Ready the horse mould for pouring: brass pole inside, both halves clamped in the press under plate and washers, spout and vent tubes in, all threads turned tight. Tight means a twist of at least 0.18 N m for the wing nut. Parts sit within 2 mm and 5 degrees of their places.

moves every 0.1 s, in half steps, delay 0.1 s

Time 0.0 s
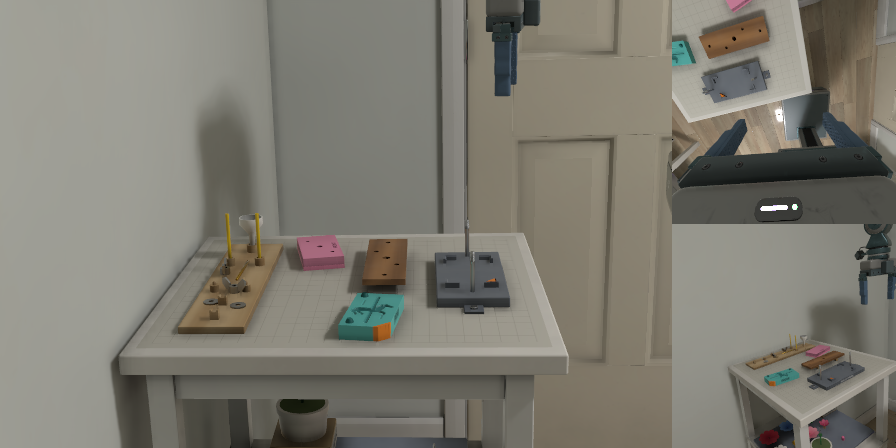C515 R559543591501600500524500597110e635444608

hold
B500500503
B499500512
B499500525
R501500498 B498500539
B498500551
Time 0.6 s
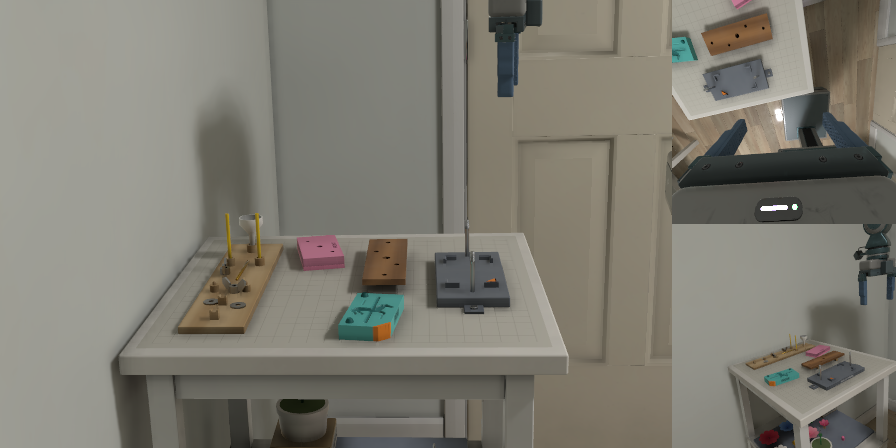C515 R559543587501600500521500598110e635444607

R501500498 B497500560
B497500568
B497500574
B497500579
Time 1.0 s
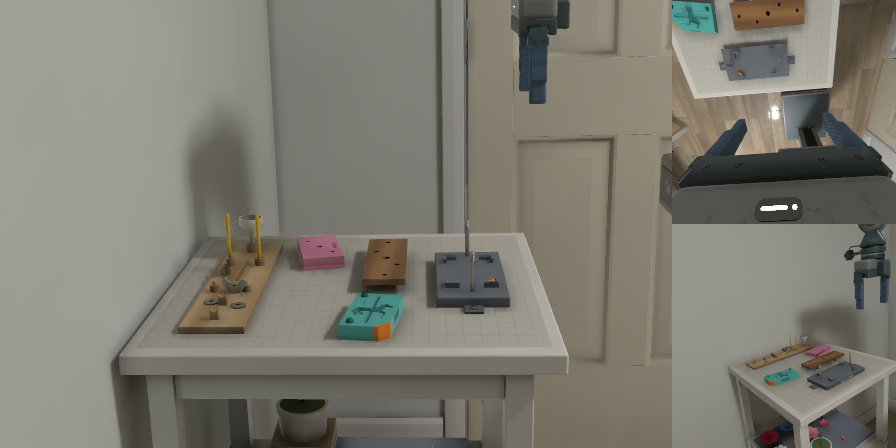C515 R565543569501600500505500600110e636444601

B497500582
R501500498 B496500583
B496500582
B496500578
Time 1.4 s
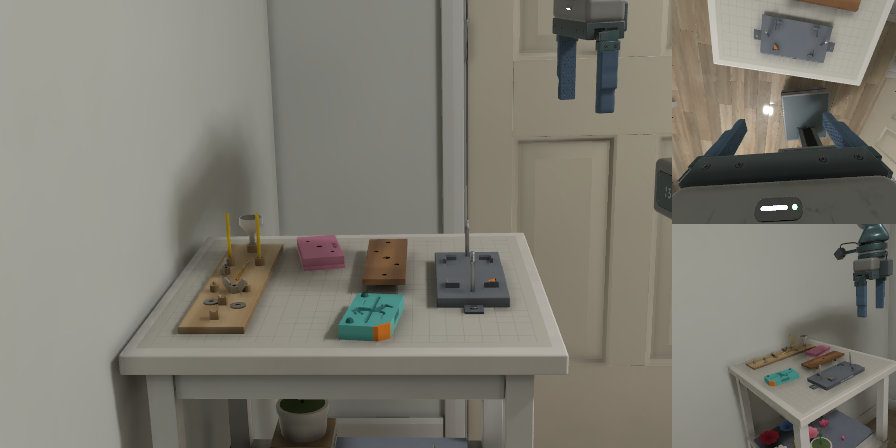C515 R578543546501600501482500598110e640444594

B497500573
B497500565
R499500502 B498500556
B498500545
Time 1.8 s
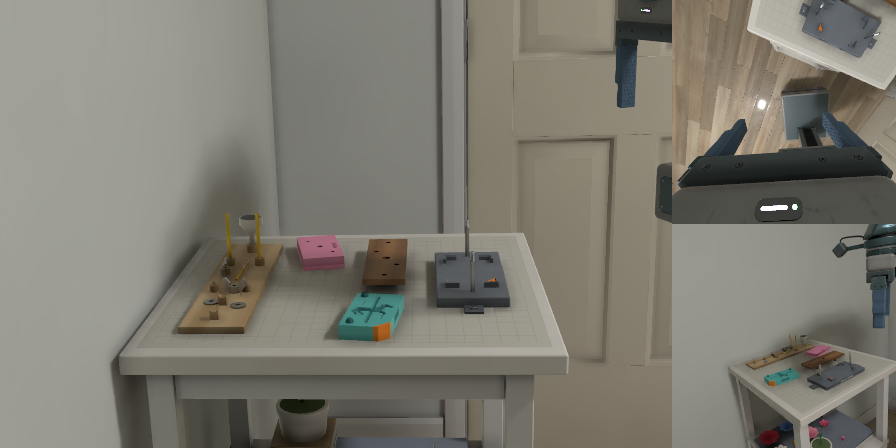C515 R594543528501600501462499592110e645444588

B498500534
R497500501 B499500521
hold
R496500502 B503500494
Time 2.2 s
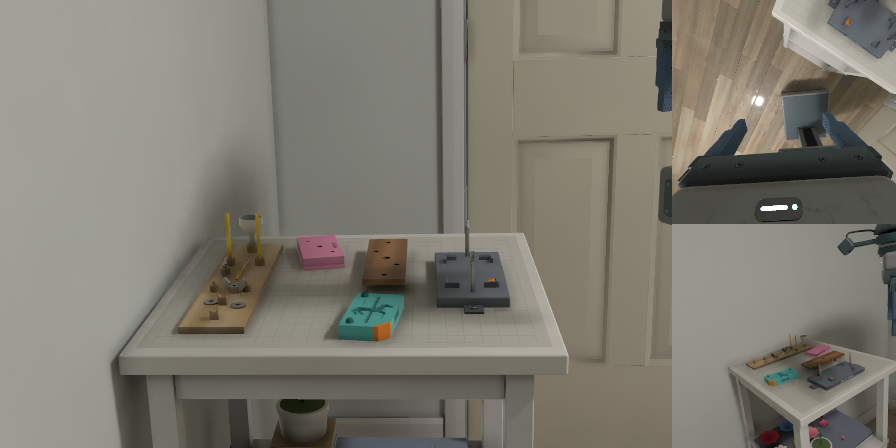C515 R604543521500600501452499588110e648444585

B508500479
B515499463
B521499449
R496500500 B526498439
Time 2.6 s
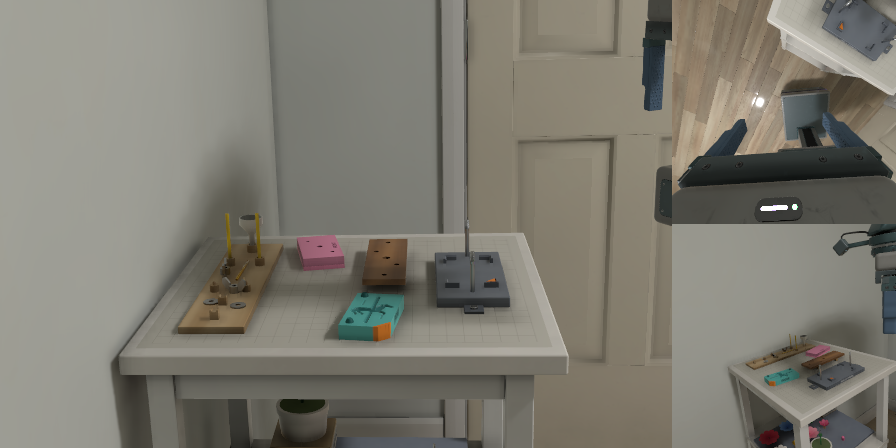C515 R597543523500600501456499590110e644444585

B530498432
R499500502 B533498425
B534497422
R499500502 B534497421
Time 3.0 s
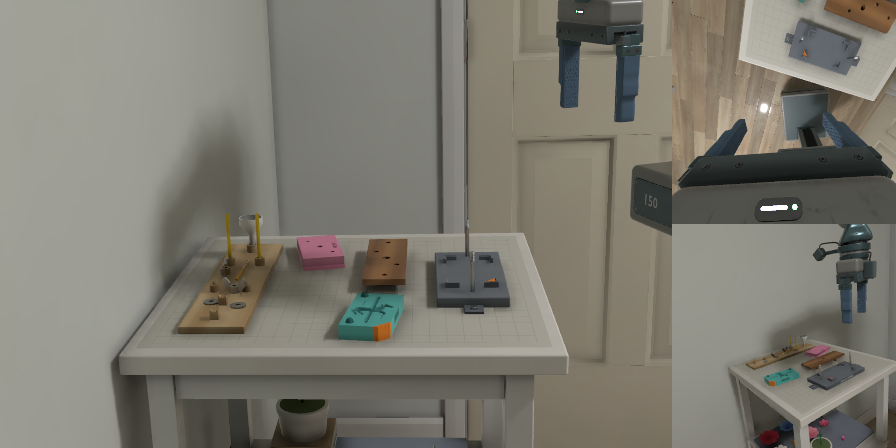C515 R571543534501600501474499596110e629444586

B533497424
B531498432
B527498439
B523499450
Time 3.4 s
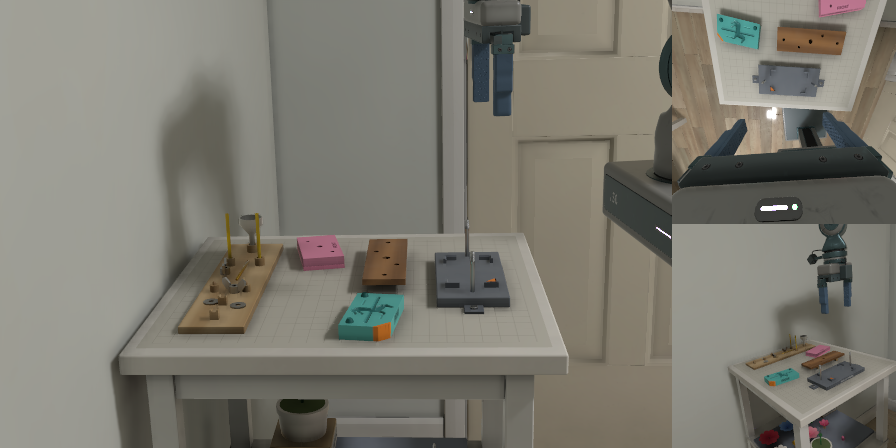C515 R542543556501600500498500600110e610444593

B517499461
B511499476
R504498498 B504499489
hold
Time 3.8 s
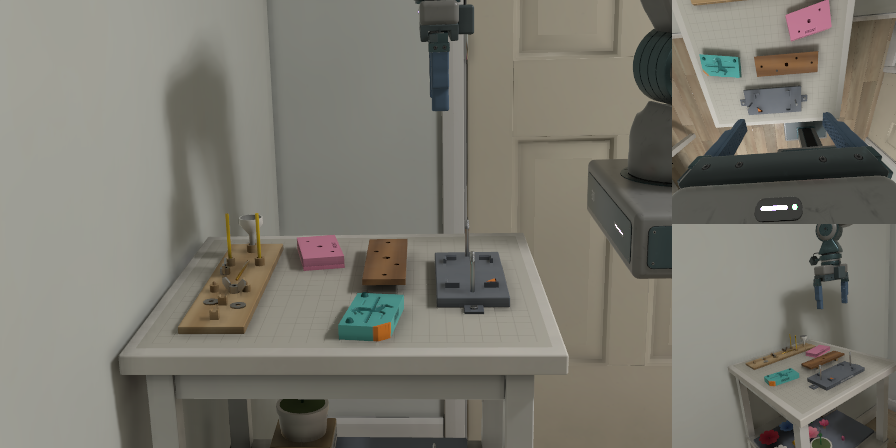C515 R532543566501600500508500600110e604444596

R502500497
hold
hold
hold
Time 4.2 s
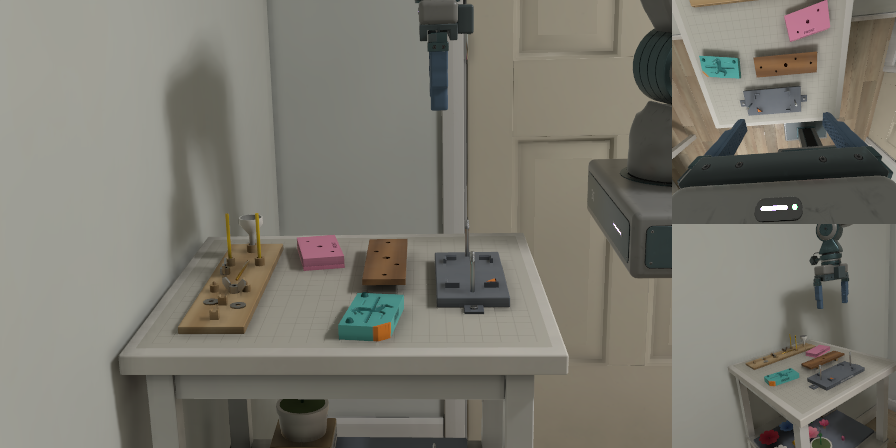C515 R532543566501600500508500600110e604444596

hold
R493508489499494502468 B500500500
R486520473499486502500
R470542448499468502500
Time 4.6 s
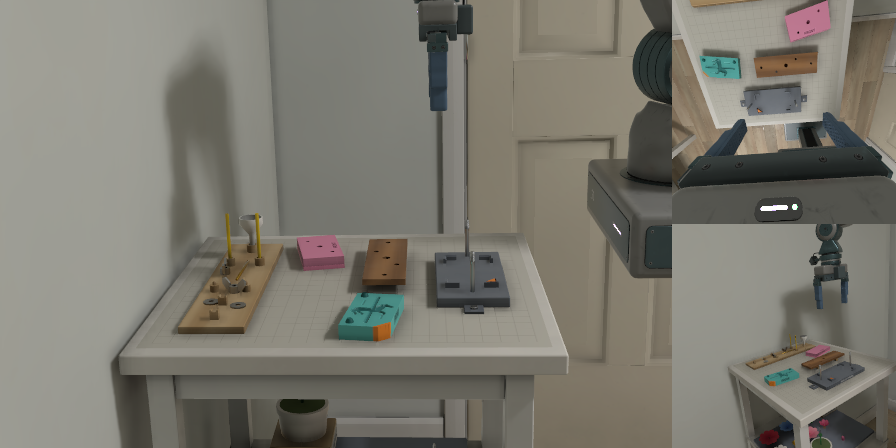C515 R532544565501600500506500600099e604444595

R460560426500450500500
R451574411500430500500
R447580404502414501500
R447586404501404503500
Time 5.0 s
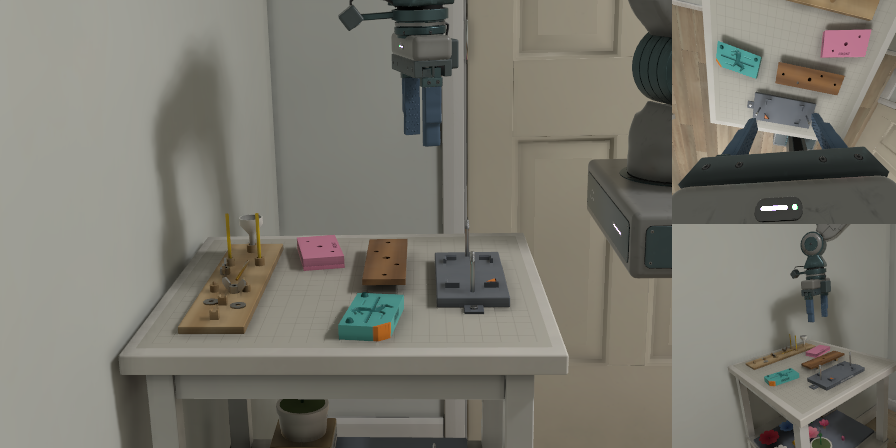C515 R524555551501600500473500596078e589449590

R449590405499402502500
R452592412500408500500
R455592418499416502500
R464586435499434502500
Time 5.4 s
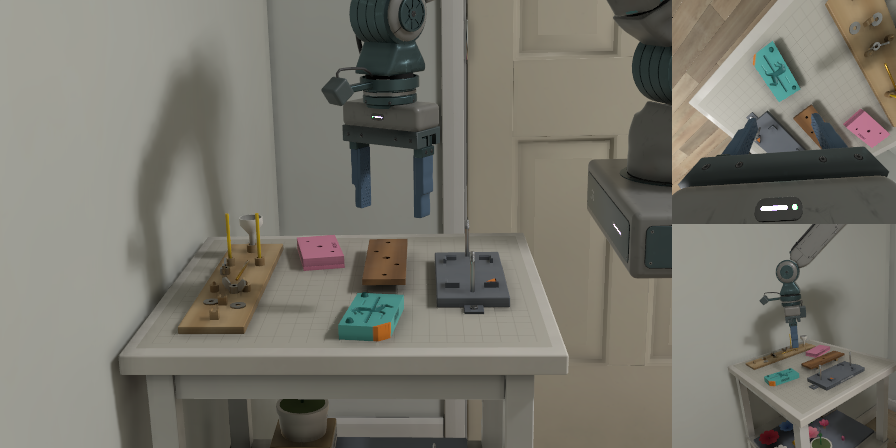C515 R514573532501600500419500558078e567463580

R475574455499454502500
R486554476499472502500
R494534490499484502500
R498516499
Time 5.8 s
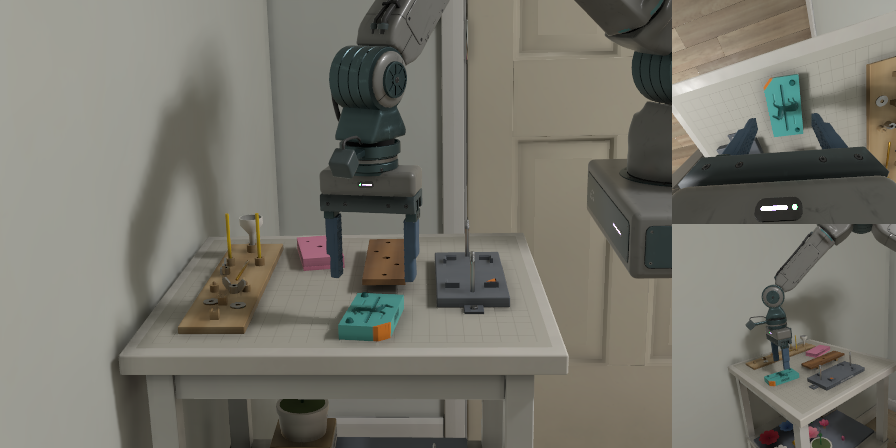C515 R508589522501600500403501525078e555476574

hold
hold
R500500500
R500502500
R498510499
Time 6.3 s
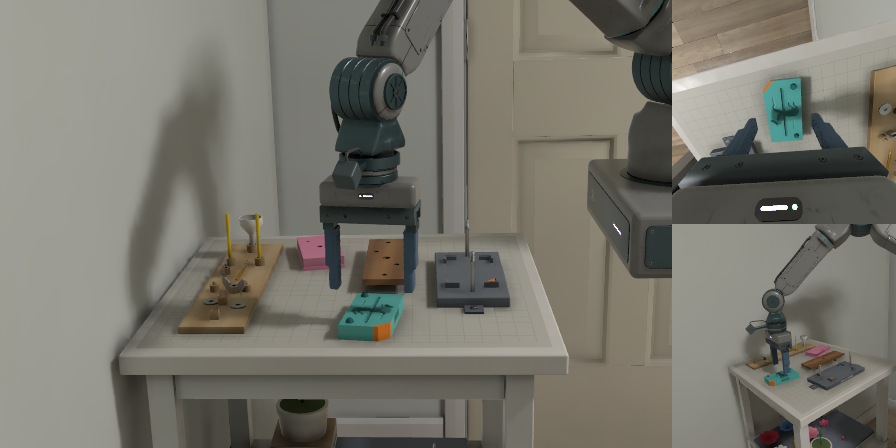C515 R508591521500600500403500523078e555478574

R498522499500498500500
R498534499
R500538500
R500532500
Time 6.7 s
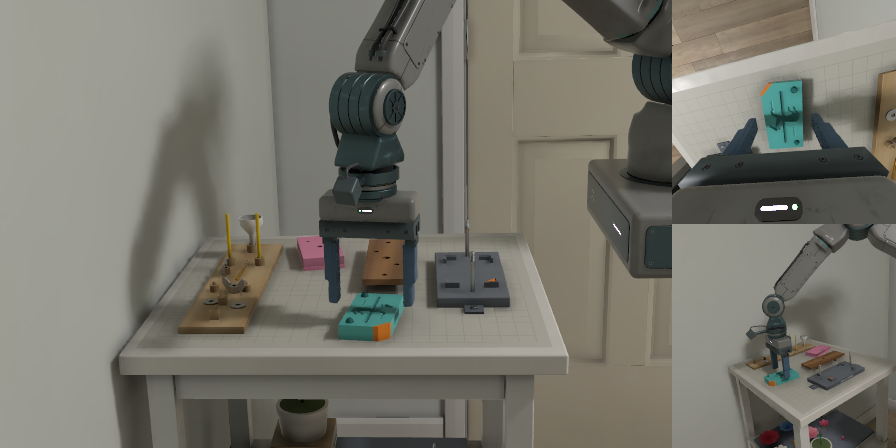C515 R508596521500600500402500522078e553480572

R500520500
R499508502
hold
hold
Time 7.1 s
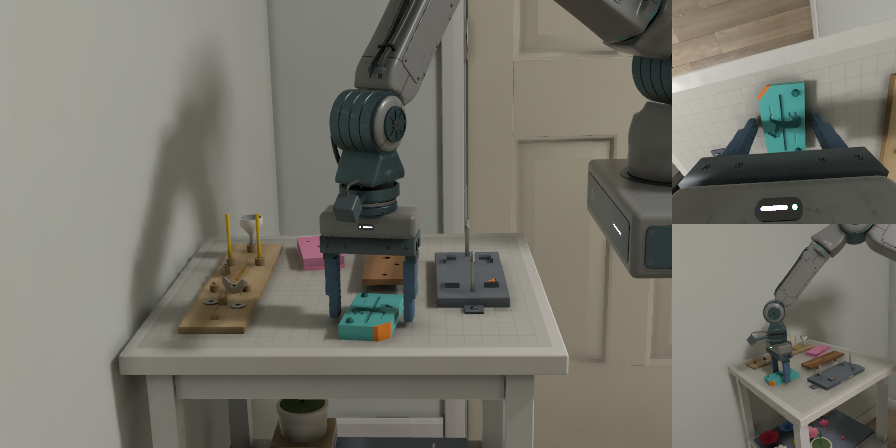C515 R508600521500600500402500522078e551483571

R500500500500500500475
hold
hold
hold
hold
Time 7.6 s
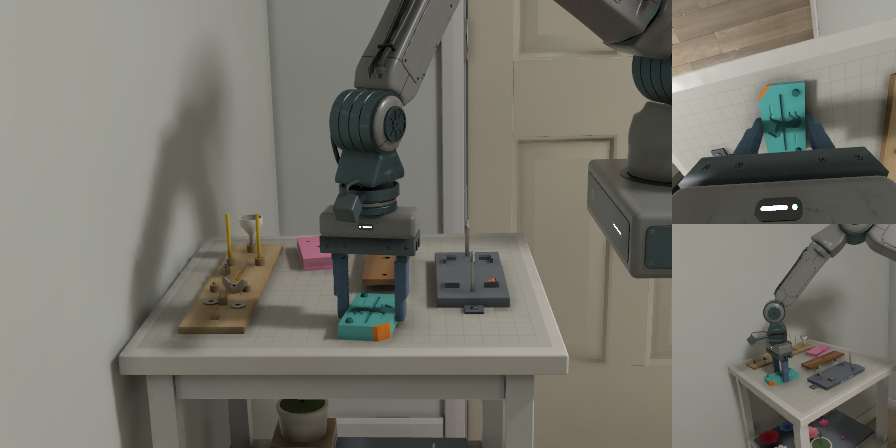C515 R508600521500600499402500522058e551483571

hold
R502486504
R508472510
R528452528500498500500
R549438547500494500500
R566430565500492500500
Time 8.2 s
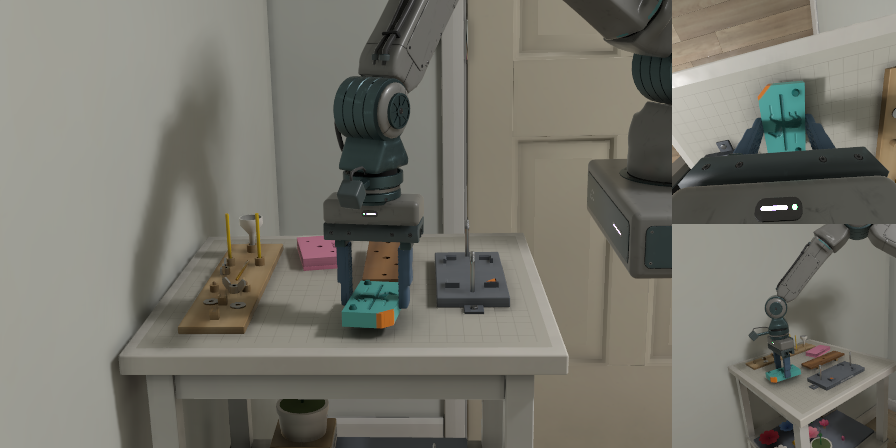C515 R510595524500600500402500521058e554478574

R575432577500492500500
R583442584501490498500
R586456586501490498500
R585488585501490498500
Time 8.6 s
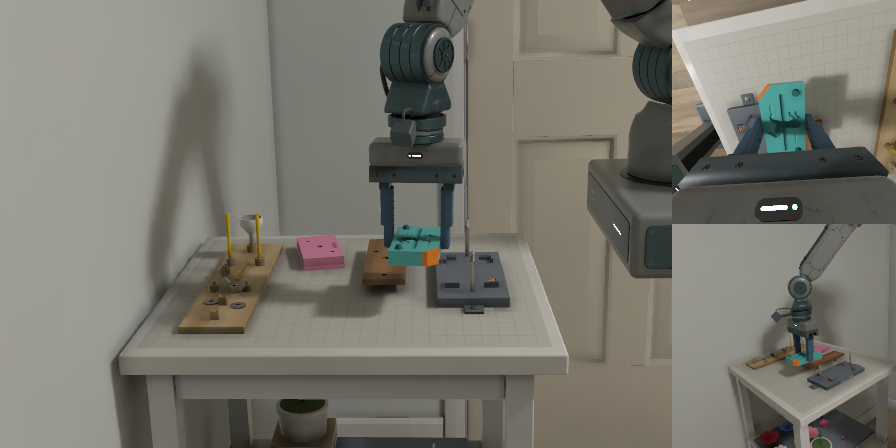C515 R525581538499600499401500515058e568461586

R575522577501492498500
R553550552501494498500
R528560528
R511552509500498500500
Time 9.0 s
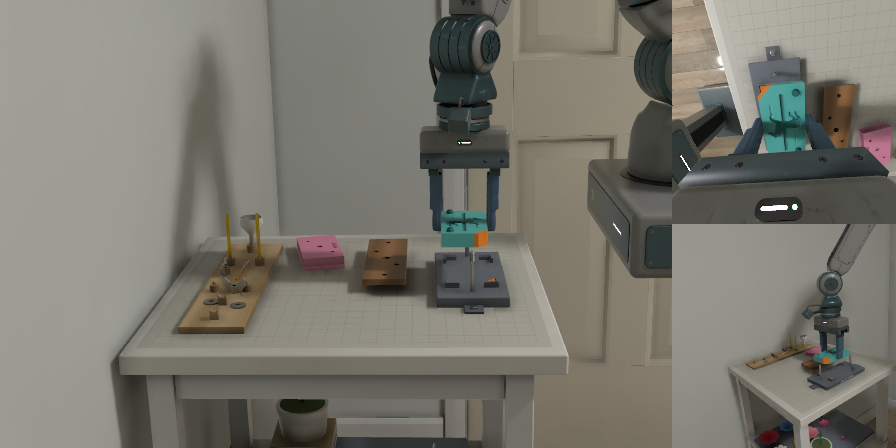C515 R540584553500600499400500510058e577455592

R501532503
R499514502
R500504500
hold
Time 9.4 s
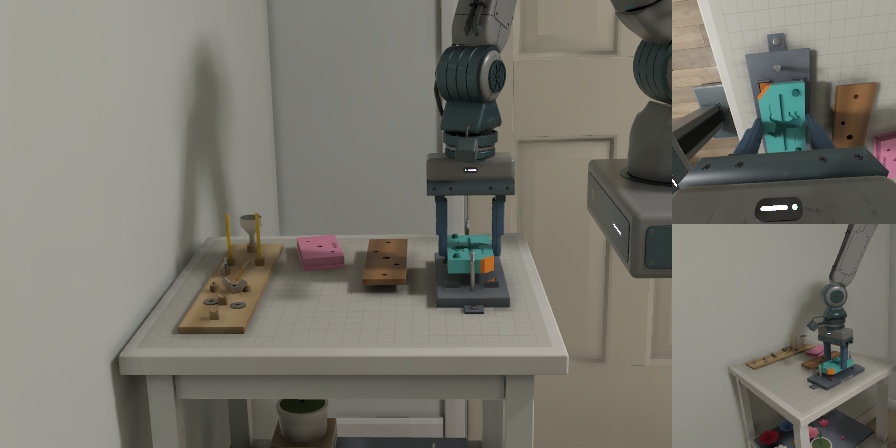C515 R541592555500600499400500509058e572458589

hold
hold
R502504501500498500500
R502508501
R501510503500498500500
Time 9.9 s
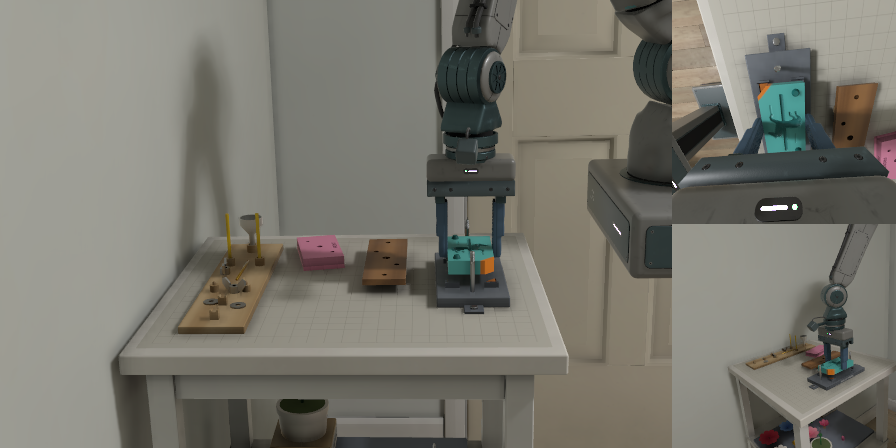C515 R541592555500600499400500508058e572458589

R501510503
R502510501
R500510500
R500510500
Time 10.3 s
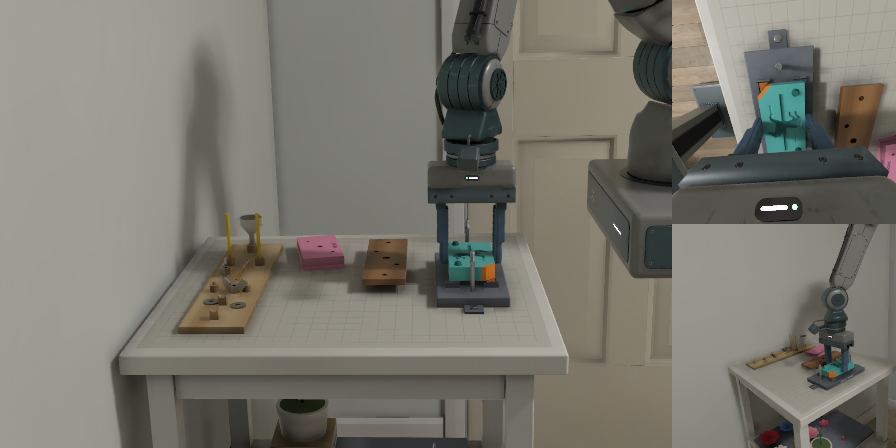C515 R542595555500600499400500507058e570459588

R500508500
R500506500
hold
hold
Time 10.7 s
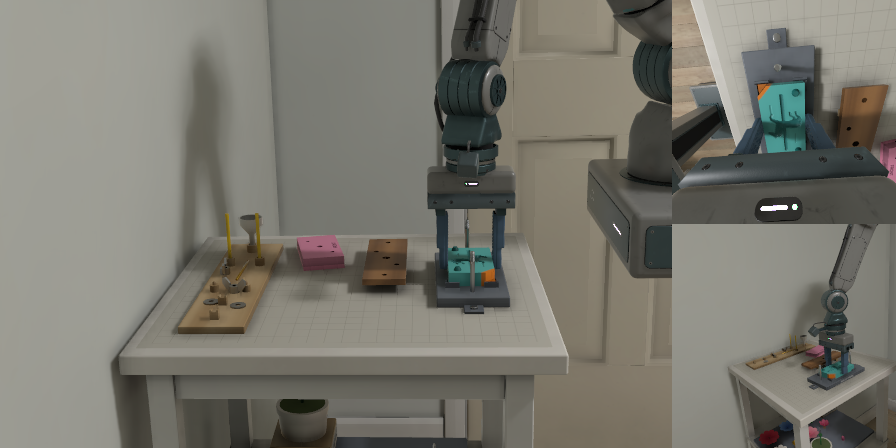C515 R541596555500600500400500508058e569460588

R502502501500500500512
hold
hold
hold
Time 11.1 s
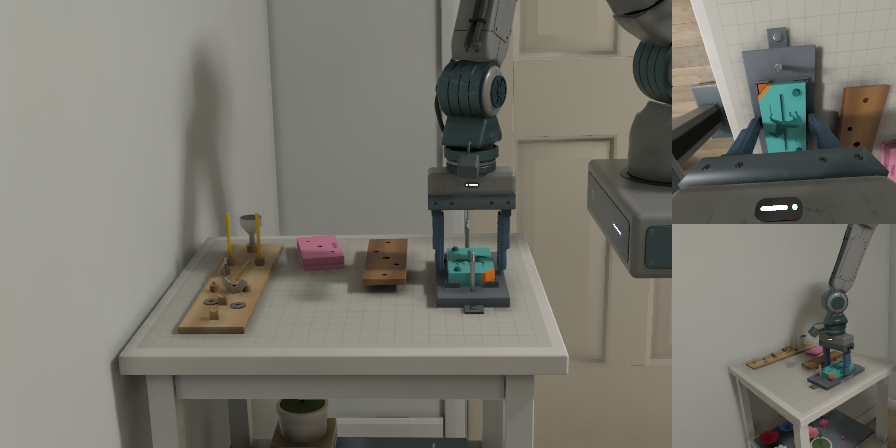C515 R542596555500600500400500508070e569460587

hold
hold
R500486500
R493472500
R465460507
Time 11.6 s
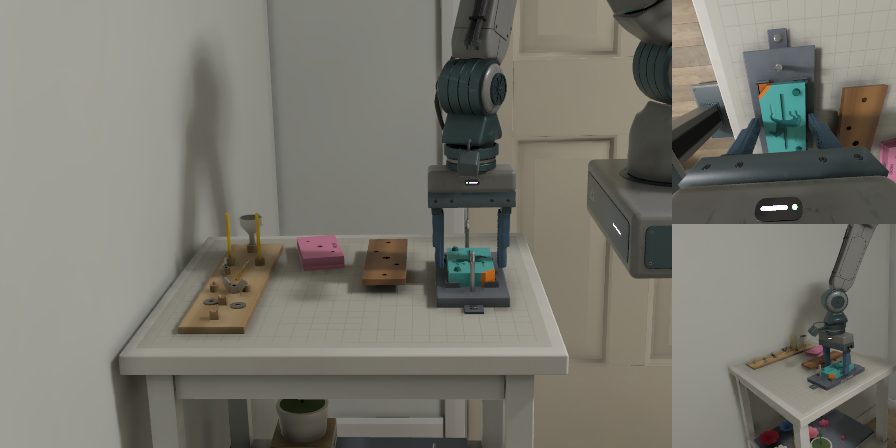C515 R542595555500600500400500508070e570460588

R433456516500500500460
R401454523500500500460
R388456525500500500460
R381458525500500500484
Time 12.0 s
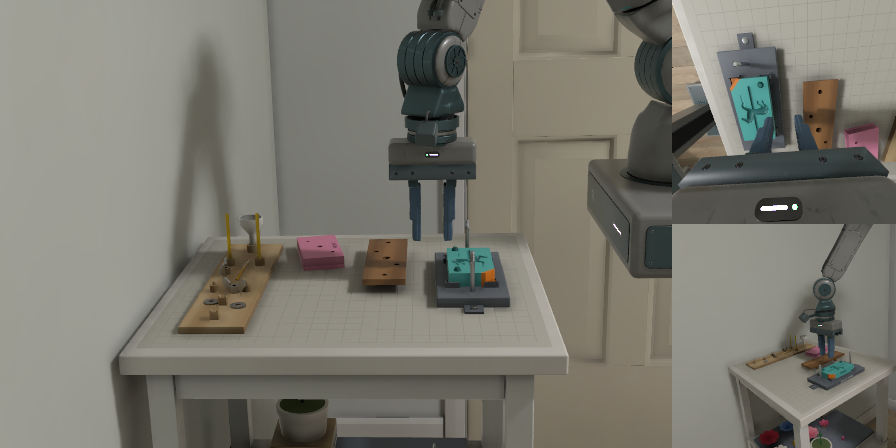C515 R526586558500600500400500508019e570459594

R380462527
R379468528
R377472527
R375478526
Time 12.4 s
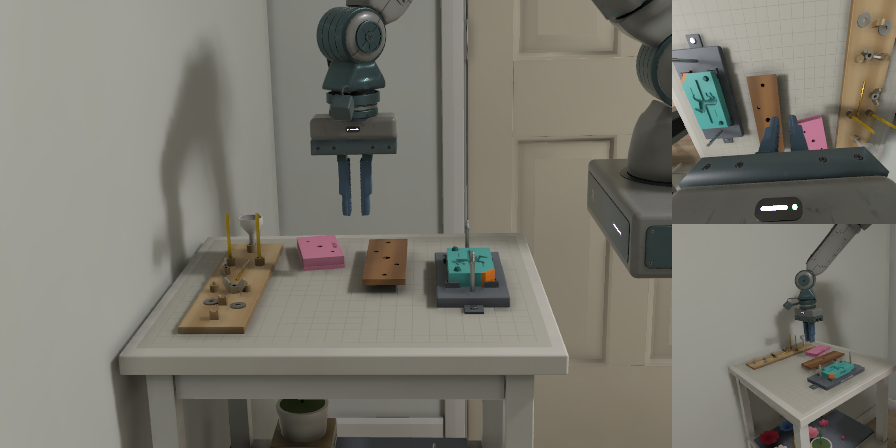C515 R501578564501600500400501507014e562464600

R377484527
R380496527501502503500
R388510525
R413528518
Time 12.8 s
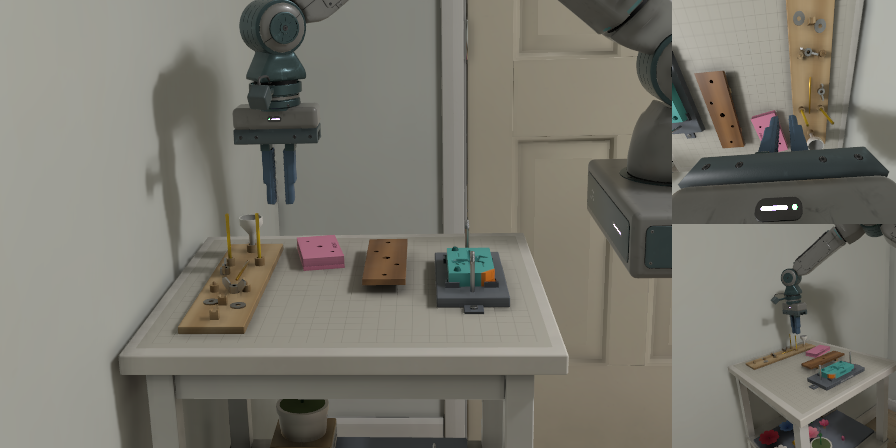C515 R476576569500600500400500508014e550476602

R440538511
R469536505
R487526502
R497514501
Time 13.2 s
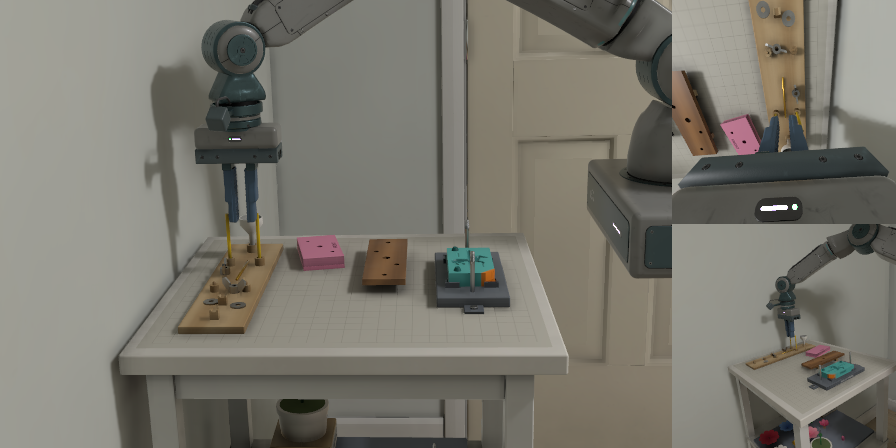C515 R465583572500600500400500508014e541489601

R500504500500500500500
hold
hold
R501508498
R501518498
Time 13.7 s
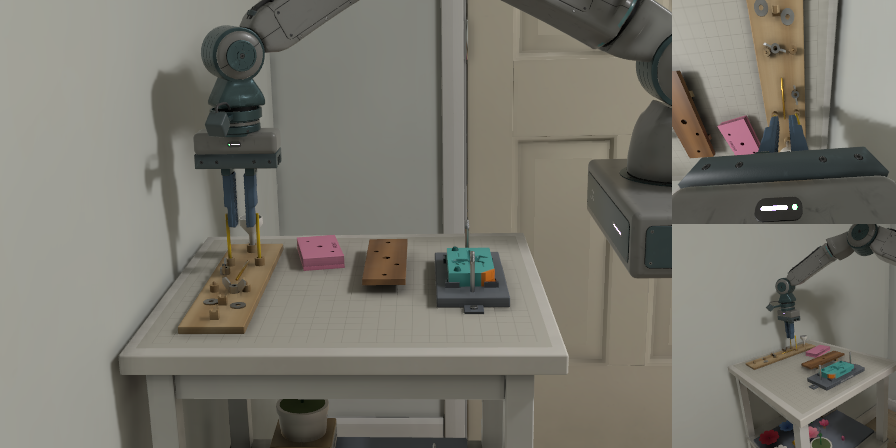C515 R465584572500600500400500508014e541490601

R499536497500502500500
R499546497500504500500
R499550497
R501544498
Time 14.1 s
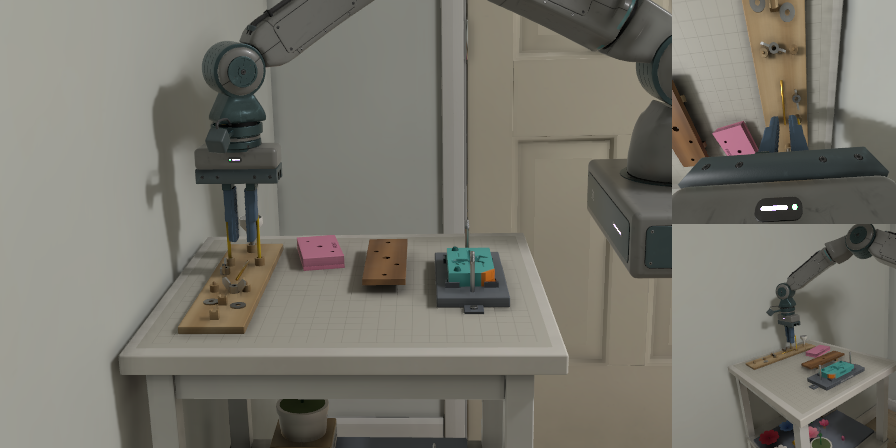C515 R465592571500600500400500510014e538494600

R500530500
R500518500
R500508500
hold
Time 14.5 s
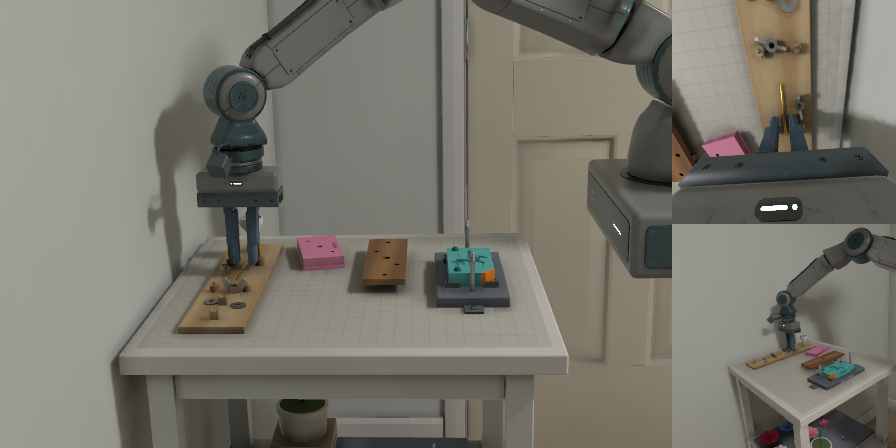C515 R465597571500600500401500510014e537497600

hold
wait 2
R500500500
R500504500
R500508500
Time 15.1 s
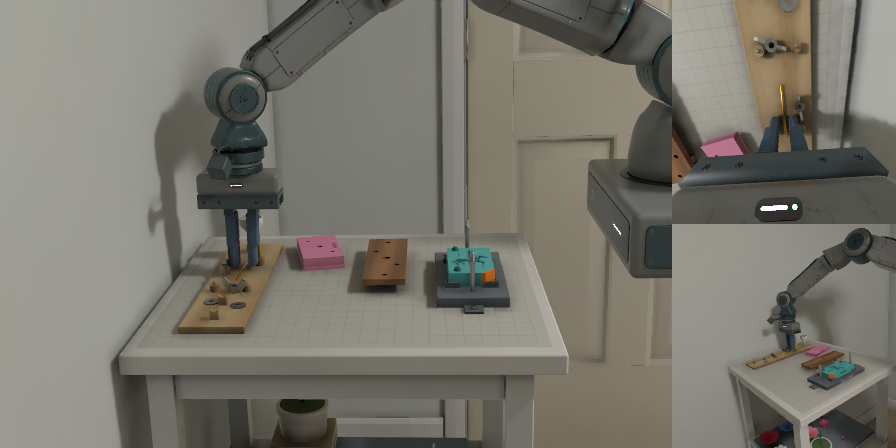C515 R465598571500600500401500510014e537497600

R500510500
R500508500
R500506500
hold
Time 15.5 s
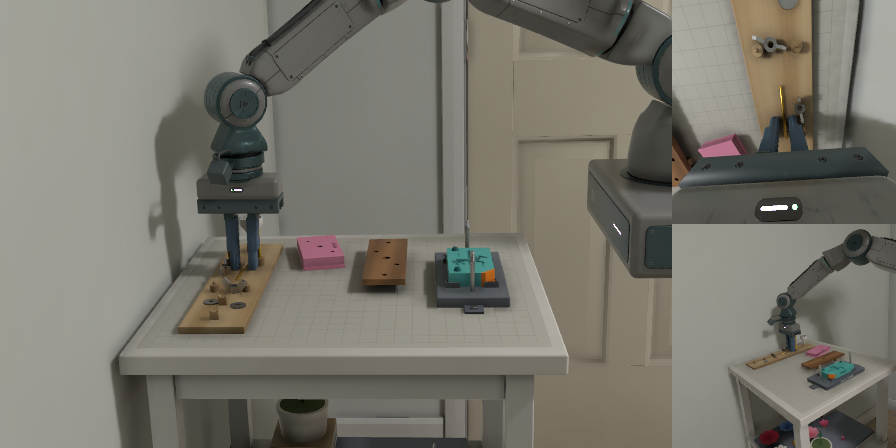C515 R465599571500600500401500510014e537498600

R500500500
hold
hold
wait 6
R500500500500500500487
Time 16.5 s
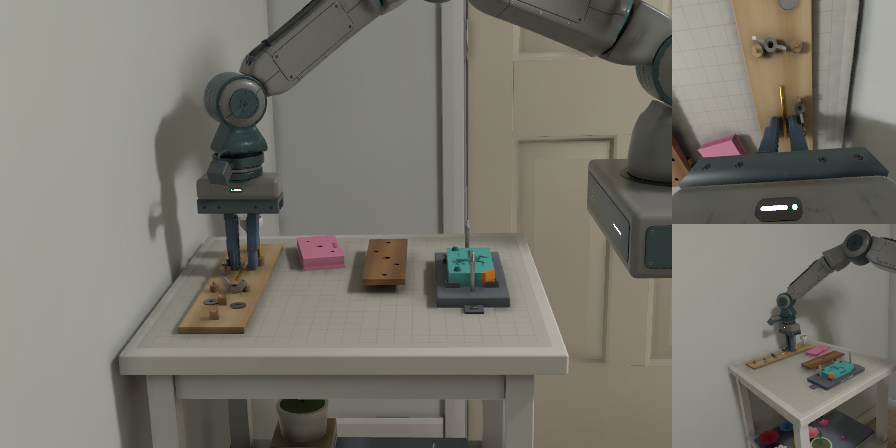C515 R465599571500600500401500510014e537498600

hold
hold
hold
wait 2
R500484500
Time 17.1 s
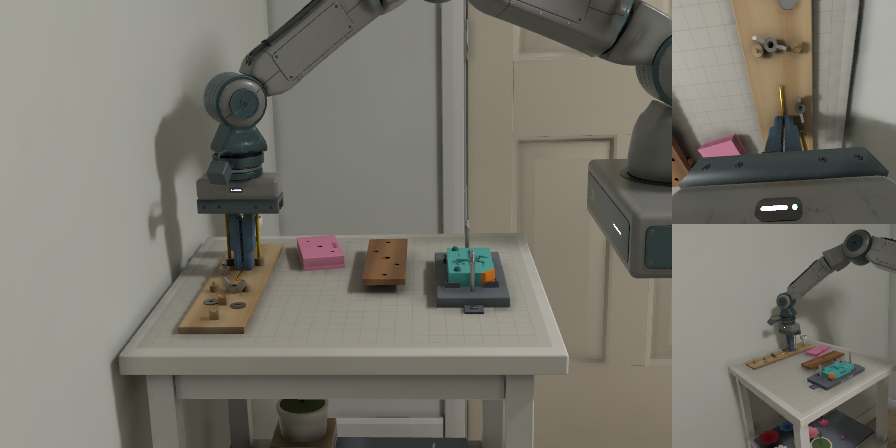C515 R465599571500600500401500510003e537498599

R502462501
R502426501
R510400499
R546402492
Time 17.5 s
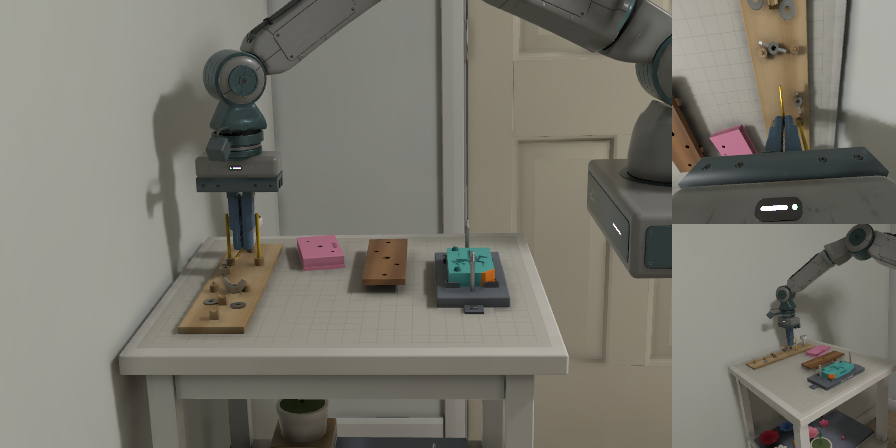C515 R466586571500600500401500510003e541490600

R588424485
R619458480
R633488476
R640512476499498497500
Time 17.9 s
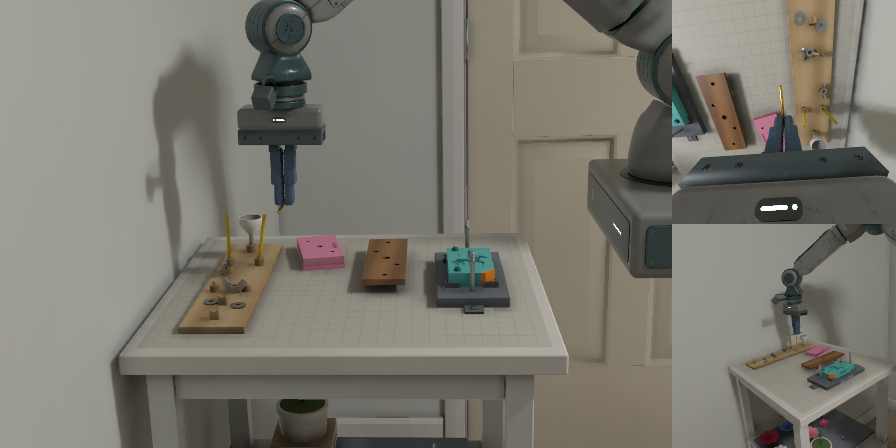C515 R484576568499600500401499510003e551475601

R638520475
R637528476500498500500
R635532475500498500500
R632536478
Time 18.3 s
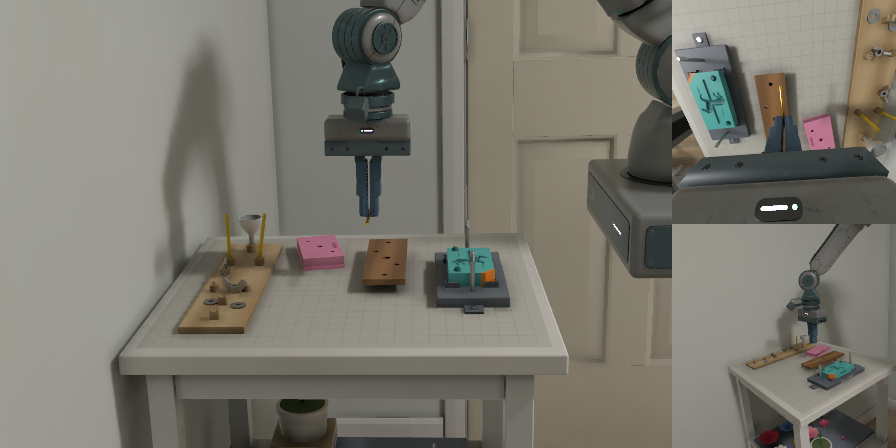C515 R512580563499600500400499509003e565462599

R624538478499498497500
R606538481
R584536484
R552530491
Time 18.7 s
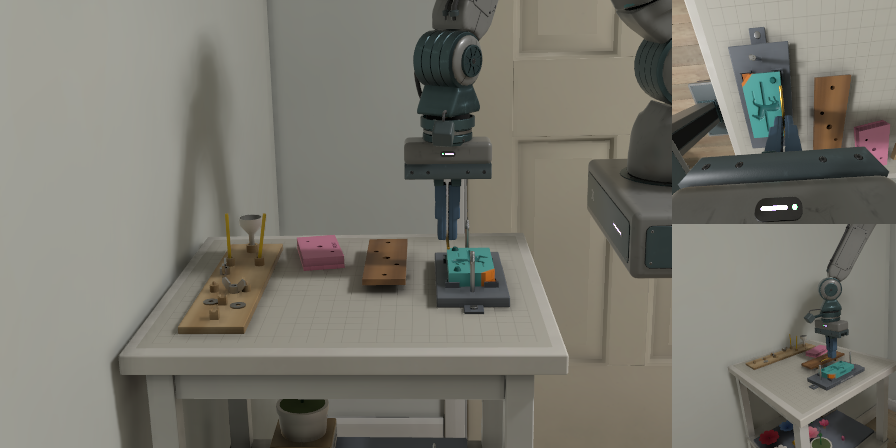C515 R536588558500600500400500508003e573457594

R525522496
R508512498
hold
R500500500
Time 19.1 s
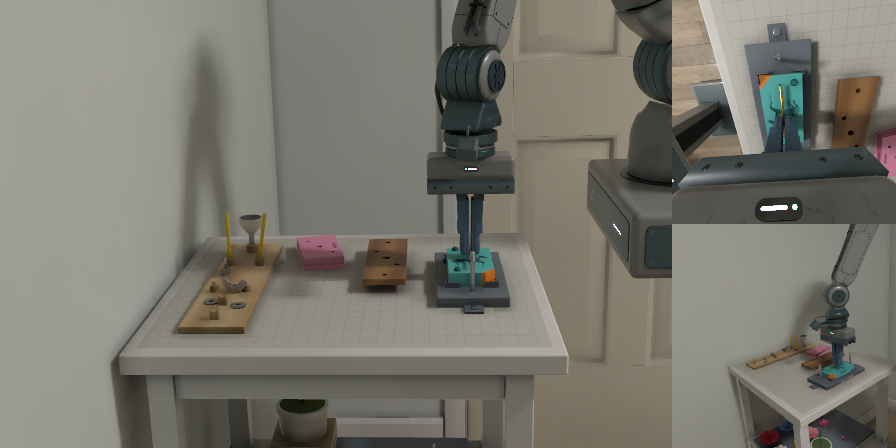C515 R542592557500600500400500508003e573457590

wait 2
R501502503500498500500
hold
R501506503
R501508503
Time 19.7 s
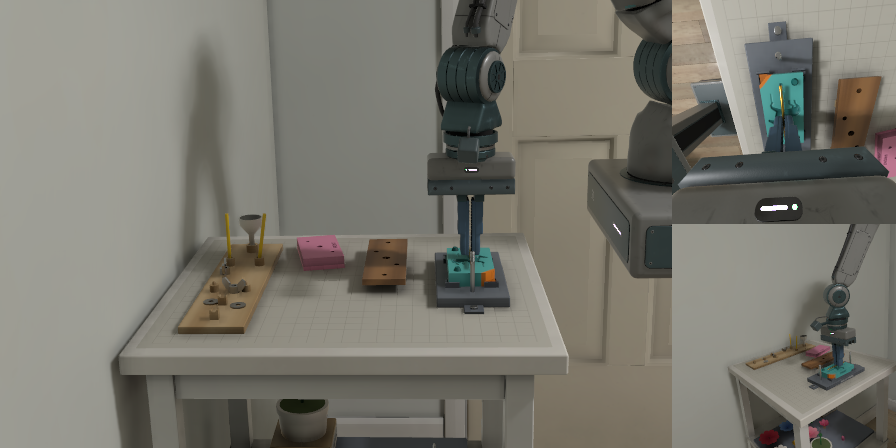C515 R542592558500600500400500507003e573457590

R500510500
R500508500
hold
R500500500
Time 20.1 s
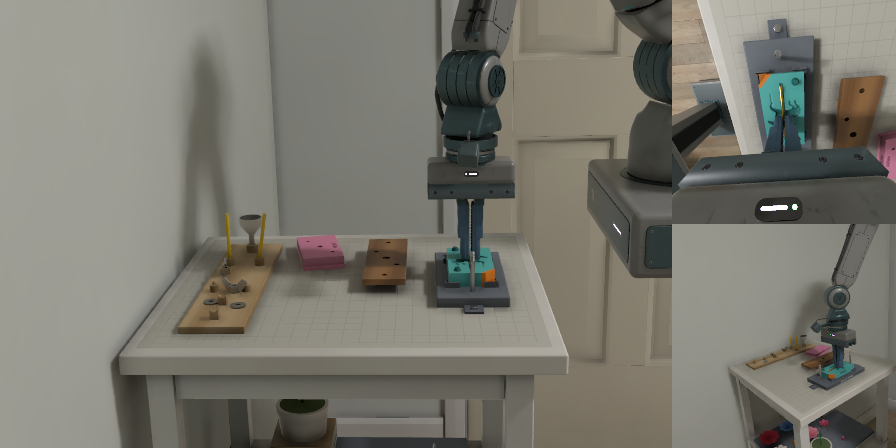C515 R542593558500600500400500507003e572458590

hold
hold
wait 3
R500500500500500500510
R500500500500500500508
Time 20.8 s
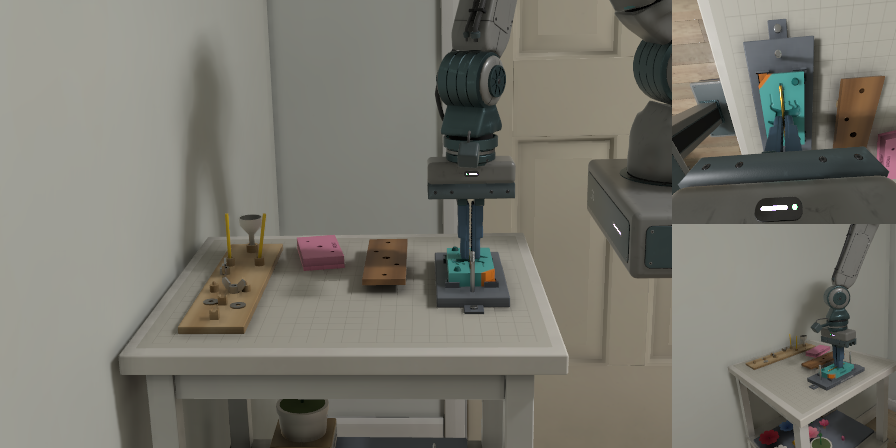C515 R542593558500600500400500507003e572458590

hold
hold
hold
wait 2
R496488502
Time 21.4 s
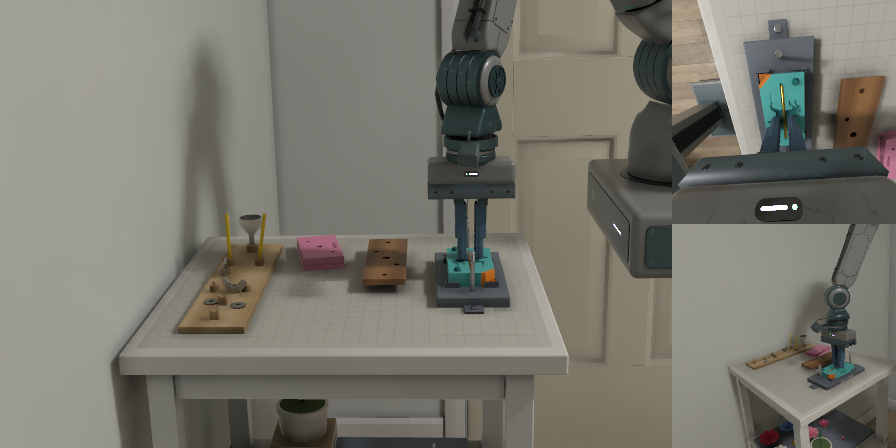C515 R542593558500600500400500507011e572458590

R486476508500498500500
R460470525500496500500
R432472544500494500540
R408480557500490500540
